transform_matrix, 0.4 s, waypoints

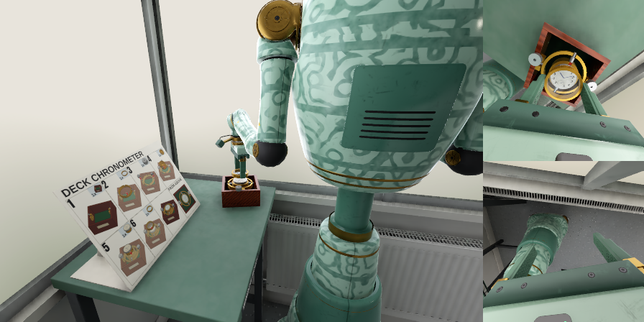R 263 -171 159, 1 0 -100, 28 -96 0, 110. L 204 389 120, -1 0 -100, 88 47 -1, 67. Base. Camera -682 196 517, 91 19 -36, 20 -98 -2
right matrix: 0.960 0.282 0.005 0.263 0.282 -0.960 0.000 -0.171 0.005 0.001 -1.000 0.159; gripper: 0.110
left matrix: -0.466 0.885 -0.011 0.204 0.885 0.466 -0.001 0.389 0.005 -0.010 -1.000 0.120; gripper: 0.067
base: 0.000 0.000 0.000

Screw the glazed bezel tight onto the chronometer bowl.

right matrix: 0.959 0.283 0.000 0.263 0.283 -0.959 0.000 -0.171 0.000 0.000 -1.000 0.160
left matrix: -0.466 0.885 -0.011 0.204 0.885 0.466 -0.003 0.389 0.003 -0.011 -1.000 0.112; gripper: 0.054
base: 0.000 0.000 -0.001
